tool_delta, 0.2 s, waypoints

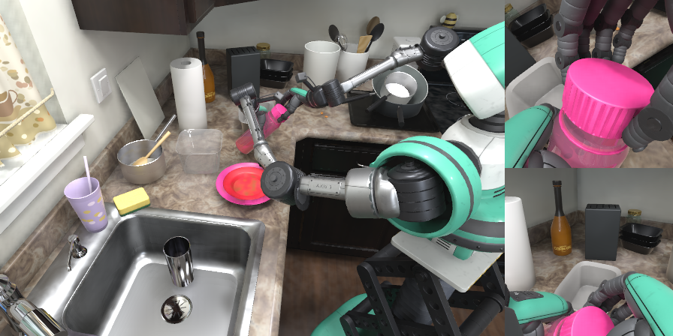R 95 559 999, -62 78 7, -7 -14 99, 51, tips 16 14 124, 21 79 125, 4 81 125, -13 73 121, -27 76 109. L 45 650 1004, 17 98 -10, -20 -6 -98, 44, tips 15 -15 124, 21 -71 125, 4 -77 125, -13 -81 122, -28 -78 109. Camera 1669, 0 62 78, 100 -1 0

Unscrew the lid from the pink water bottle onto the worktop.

R499499496500501491485t500532492i500483497m501488498r500497499l500500500 L499501499500500502485t496471494i500514497m499509498r501505499l502503500
